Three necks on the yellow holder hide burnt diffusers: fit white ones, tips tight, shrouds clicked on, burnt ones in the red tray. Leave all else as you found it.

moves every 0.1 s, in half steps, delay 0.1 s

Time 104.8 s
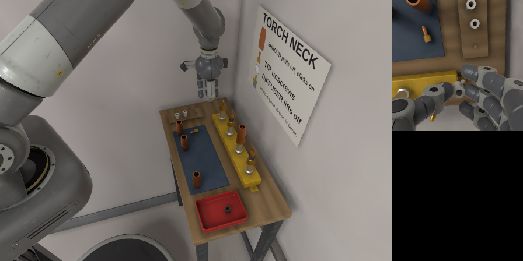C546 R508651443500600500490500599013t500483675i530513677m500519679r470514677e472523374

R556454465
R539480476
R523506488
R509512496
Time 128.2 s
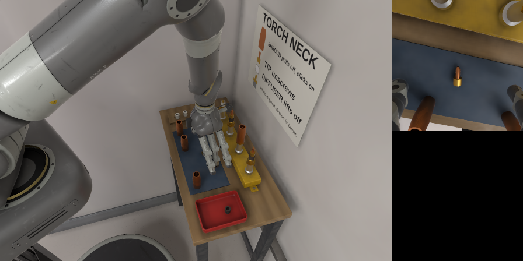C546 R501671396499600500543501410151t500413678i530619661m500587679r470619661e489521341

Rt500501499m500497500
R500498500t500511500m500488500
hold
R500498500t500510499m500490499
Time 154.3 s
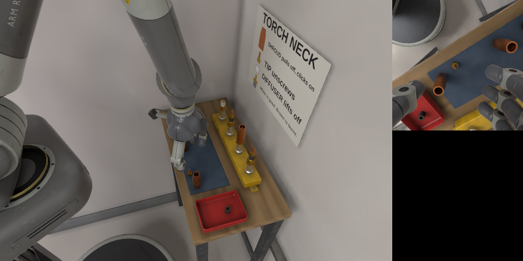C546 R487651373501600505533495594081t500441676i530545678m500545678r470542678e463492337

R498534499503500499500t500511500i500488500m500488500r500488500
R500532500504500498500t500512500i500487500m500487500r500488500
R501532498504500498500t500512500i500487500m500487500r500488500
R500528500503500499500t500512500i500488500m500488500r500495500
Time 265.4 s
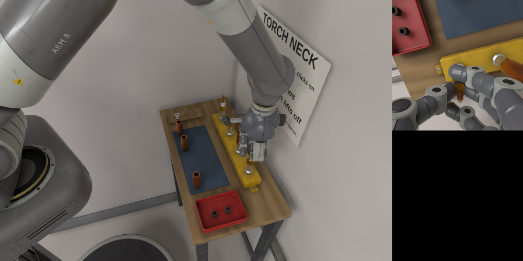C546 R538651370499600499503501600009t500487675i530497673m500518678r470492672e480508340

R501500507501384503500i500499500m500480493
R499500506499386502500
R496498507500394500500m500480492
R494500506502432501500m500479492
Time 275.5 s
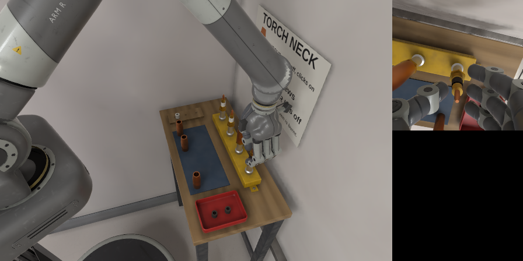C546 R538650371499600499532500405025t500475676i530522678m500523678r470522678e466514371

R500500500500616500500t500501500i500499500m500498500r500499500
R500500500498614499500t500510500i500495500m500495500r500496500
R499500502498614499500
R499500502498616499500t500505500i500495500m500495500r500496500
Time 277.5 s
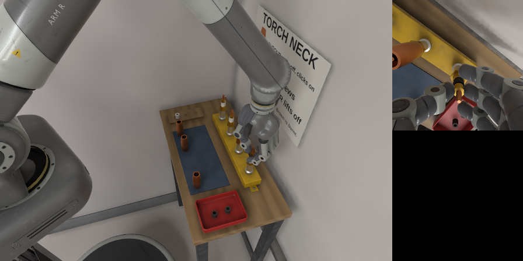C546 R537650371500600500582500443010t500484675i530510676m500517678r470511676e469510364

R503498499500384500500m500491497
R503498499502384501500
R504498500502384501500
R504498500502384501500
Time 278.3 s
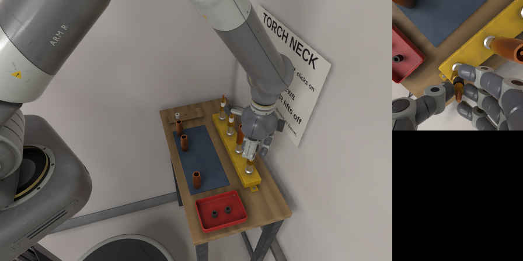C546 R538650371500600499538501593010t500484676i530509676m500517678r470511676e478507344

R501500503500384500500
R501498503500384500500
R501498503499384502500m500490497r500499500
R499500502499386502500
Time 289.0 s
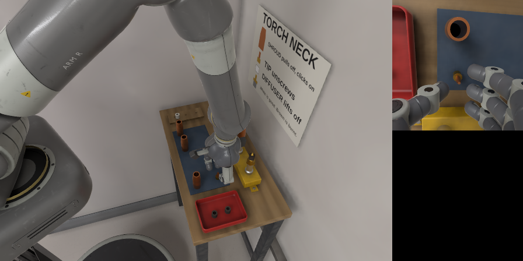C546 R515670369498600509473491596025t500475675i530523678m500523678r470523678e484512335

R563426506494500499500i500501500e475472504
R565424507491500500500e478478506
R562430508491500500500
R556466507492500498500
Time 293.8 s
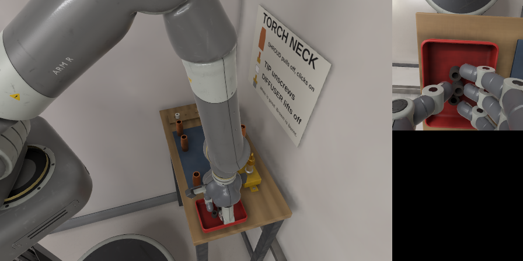C546 R512677338500600499474501597014t500482676i530511677m500518679r470511677e487513329

R497500501500498500500t500504499m500493498
Rt500501500m500498499
R500500500t500499500i500501500m500501500r500501500
R500496500t500498500i500503500m500502500r500503500
R500480500500502500500t500496500i500504500m500503500r500504500
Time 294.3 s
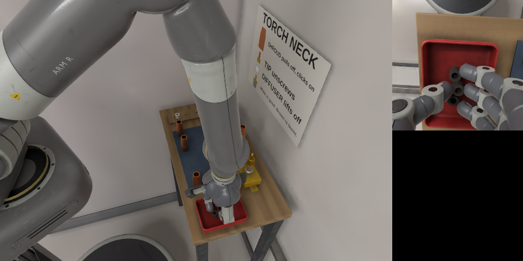C546 R512677338500600499473501596015t500481676i530511677m500519679r470511677e486513329

R498458503t500495500i500505500m500504500r500505500
R495432518t500494500i500510501m500505499r500510501
R488418537500498500500t500496500m500503499r500509501
R476432567i500507501r500507501
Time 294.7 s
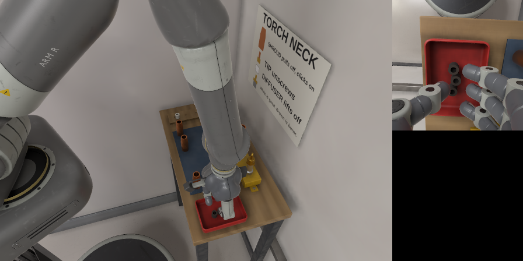C546 R511668340500600499474501596024t500476676i530517677m500523679r470516677e481506328

R466456593499498502500
R460482606499498502500r500502500
R461498609502496501500i500501500
R461502609
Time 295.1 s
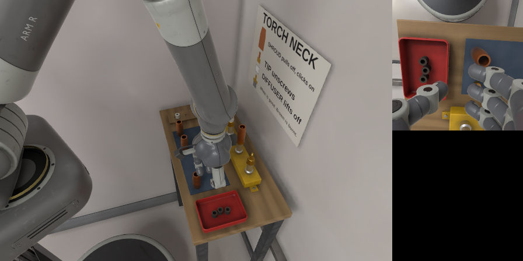C546 R504658358500600499472501596027t500474676i530523678m500524678r470523678e470498337

R461502609500498500500
R460502611500498500500
R458502610500496500500
R459502608e470514566
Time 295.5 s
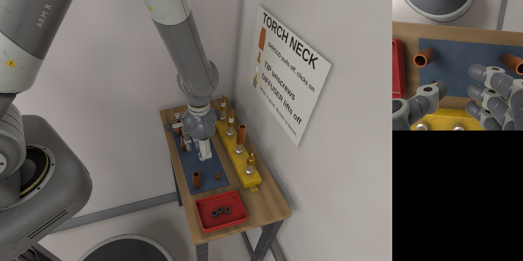C546 R496658382500600499470501595027t500474676i530524678m500525678r470524678e465500353

R459502608502498501500e471516564
R459502608502496501500
R461502609
R461502609500498500500
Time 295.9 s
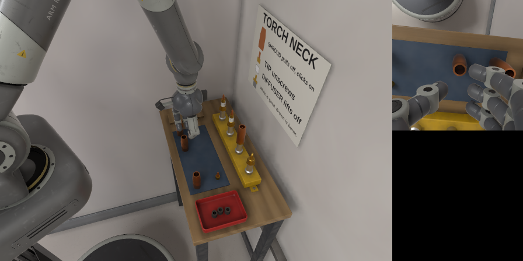C546 R487659407500600499468501595027t500474676i530524678m500525678r470524678e459504367

R461502609500496500500
R459504608
R461510605503498499500
R470532586503498499500
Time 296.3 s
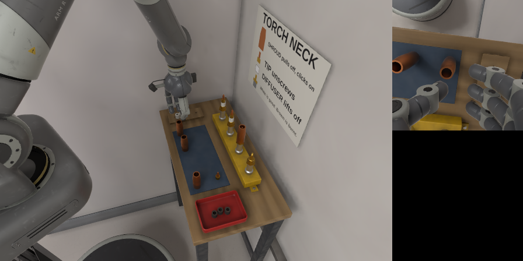C546 R479659428499600499466501594027t500474676i530524678m500525678r470524678e453510380

R476556562
R487558534
R497542510
R501520498
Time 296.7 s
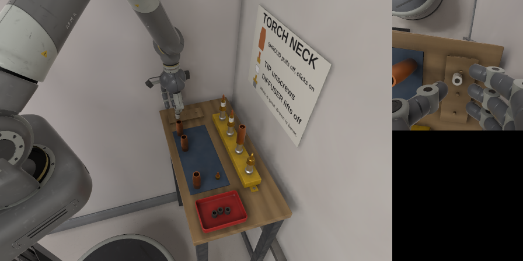C546 R472669446500600499465501594027t500474676i530524678m500525678r470524678e451522390

R502506497
hold
R500500500500498500500
hold
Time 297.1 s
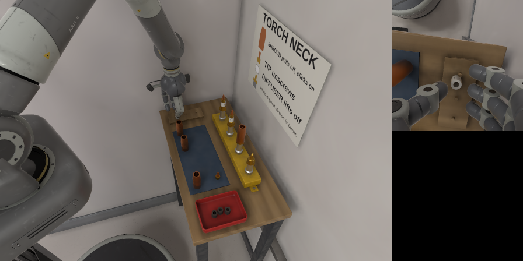C546 R472672446500600500465500594027t500474676i530524678m500525678r470524678e451523391

hold
R502514497
R503526495
R504528498
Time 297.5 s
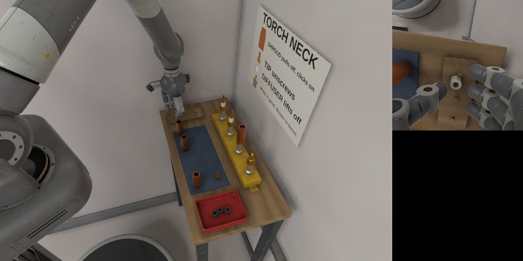C546 R472672446500600500464500593027t500474676i530524678m500525678r470524678e452524391

R501522498t500505500i500496500m500495500r500496500
R501514498i500495500m500494500r500495500
R500504500500498500500t500505500i500495500
Rt500505500i500495500m500494500r500495500
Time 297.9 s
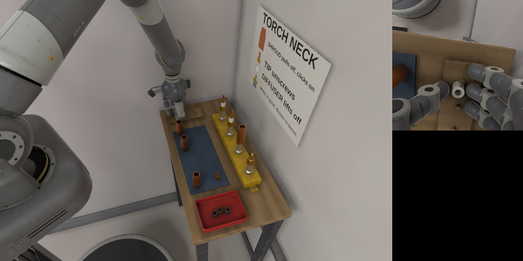C546 R473678445500600499465500593021t500477676i530521678m500521678r470522678e453528393

R500500500t500505500i500495500m500495500r500495500
Rt500501500i500499500m500499500r500499500
Rt500503499m500498499
R500500500500502500500t500505497i500499499m500496498r500500499
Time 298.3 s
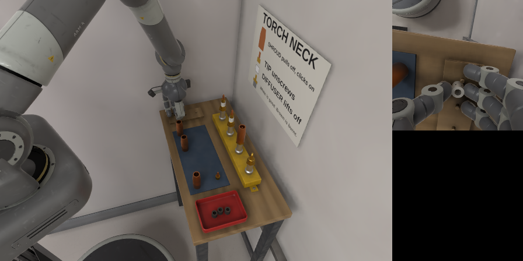C546 R473678445500600499464501593015t500480676i530516678m500518679r470517678e453528393

R500500500t500506497r500499499
Rt500507498i500497499m500494498r500497499
Rt500505499
Rm500493498
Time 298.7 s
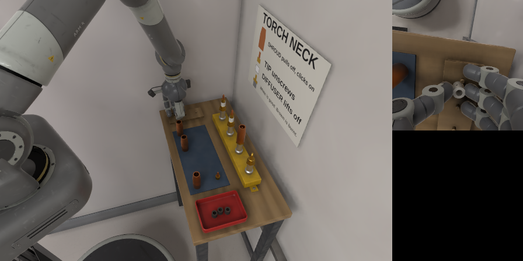C546 R473678445500600499465501594013t500482675i530516677m500519679r470516677e453528393

hold
Ri500499500
hold
R500496500
R502480497
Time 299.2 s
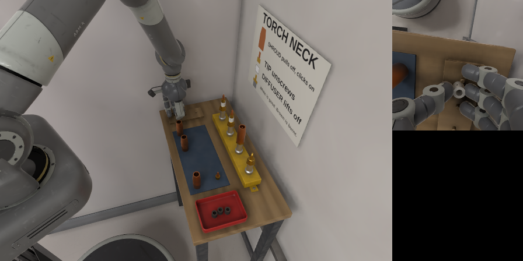C546 R473678445500600499465501594013t500483675i530514677m500519679r470515677e453528393

R507460492
R525444473
R542440450
R559444432
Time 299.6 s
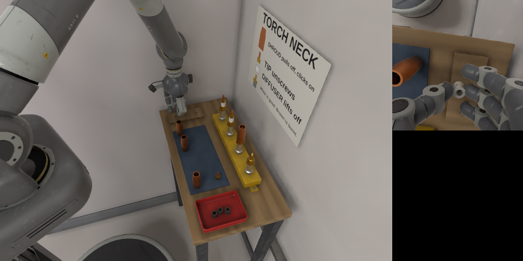C546 R477668441500600500465500593013t500483675i530514677m500519679r470515677e453521388

R568452424
R570456420
R570458420m500492497r500499500
R570458420
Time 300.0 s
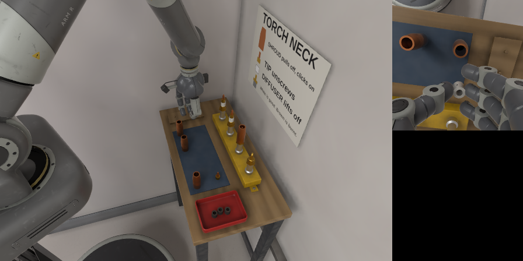C546 R491658424500600500464500593013t500483675i530514677m500519679r470515677e459511375

R570456420
R570456420
R570456420
R570458420
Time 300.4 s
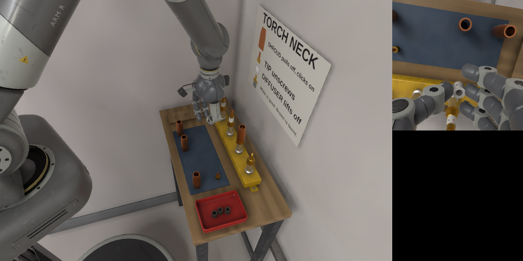C546 R507648406500600500464500593013t500483676i530514677m500519679r470514677e465504361

R570458420
R570456420
R570458420e505486455
R570462420
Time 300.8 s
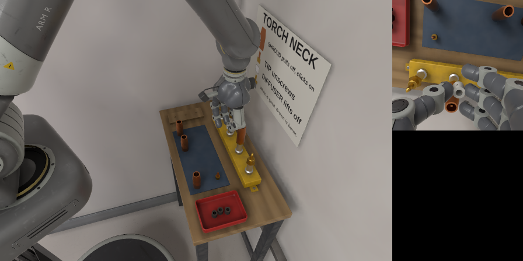C546 R523638388500600500464500593013t500483676i530514677m500519679r470514677e468499347

R568474424
R557512436
R540550454
R522558478
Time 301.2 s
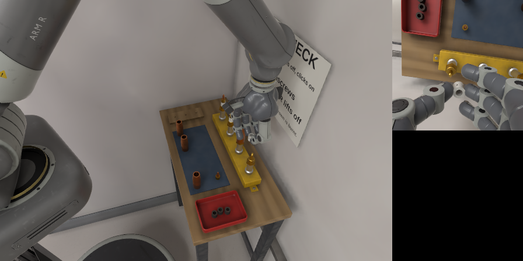C546 R536637373499600500465500593013t500483676i530514677m500519679r470514677e472500339

R506544494
R498522499
hold
hold
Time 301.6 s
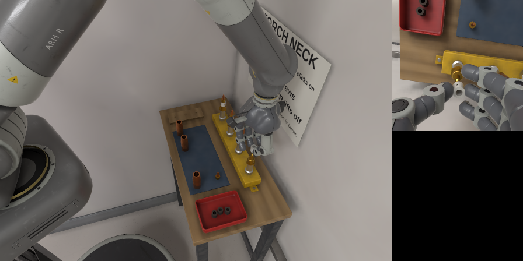C546 R538645371499600499465500594013t500483676i530514677m500519679r470514677e477505340

hold
R500506500
R499512497
R499516497
R498520499
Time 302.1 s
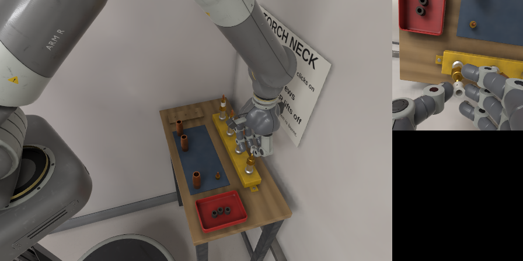C546 R538646371500600499465501593013t500483676i530514677m500519679r470514677e478506340

R500524500
R500524500
R500524500
R500522500
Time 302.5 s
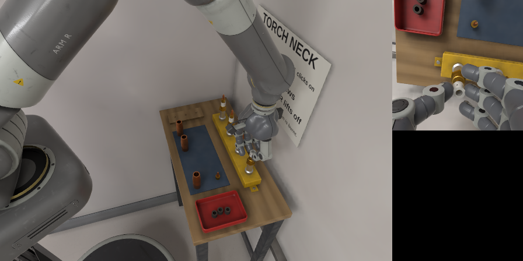C546 R538651371499600499465501594013t500483676i530514677m500519679r470514677e480508341

R500512500
hold
hold
Rt500504499m500494498
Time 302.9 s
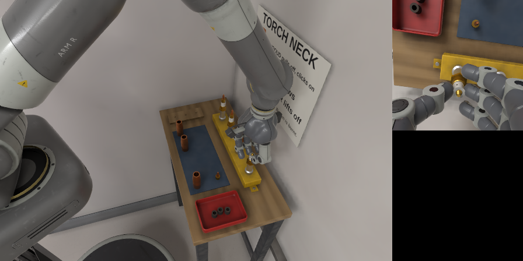C546 R538654371499600499465501594013t500482676i530514677m500519678r470514677e481510341

R500500500500498500500t500501500m500498500
Rt500499500i500501500m500501500r500501500
R500498500500502500500t500498500i500503500m500502500r500503500
R496484500t500497500i500504500m500503500r500504500
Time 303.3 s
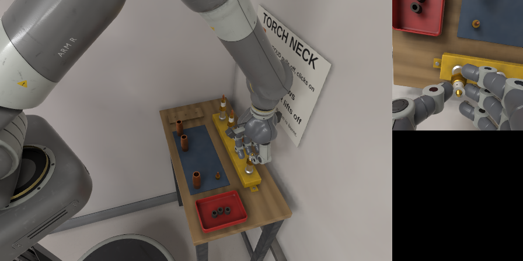C546 R538654371500600499464501593014t500482676i530514677m500519679r470514677e481510341

R487476499502502501500t500496500i500505500m500504500r500505500
R463494497506504501500t500494500i500507501m500504500r500507501
R437524494508506502500t500499500i500501501m500497500r500501501
R424544492508508502500t500501500i500500501m500496499
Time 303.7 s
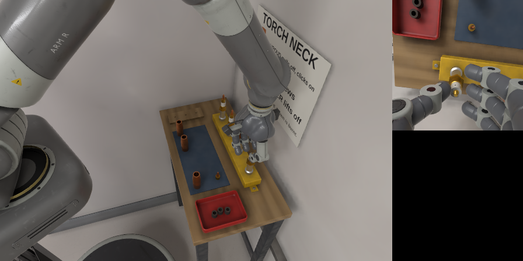C546 R534652370499600501466498594022t500478676i530519677m500523679r470519677e479507339

R419552493510508503500
R426552493510506503500r500499500
R439548493507506504500m500499500
R463540497
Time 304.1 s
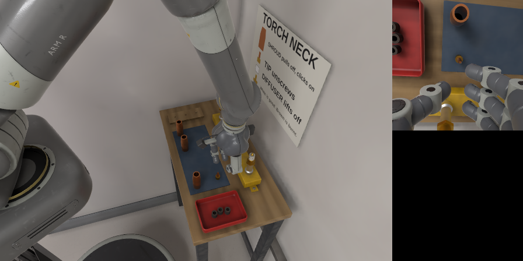C546 R517662369498600508472492595018t500478676i530519678m500520678r470519678e480507337

R485530498502502501500
R496516500
hold
R500500500
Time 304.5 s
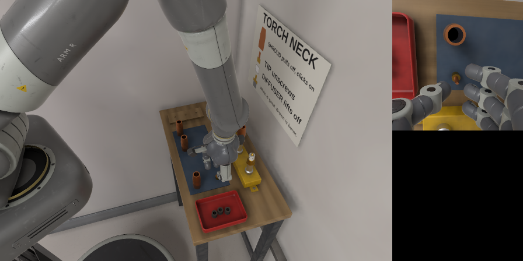C546 R512669369497599510474490596017t500479676i530519678m500519678r470519678e483510337

hold
R500504500
R499518502
R498532503
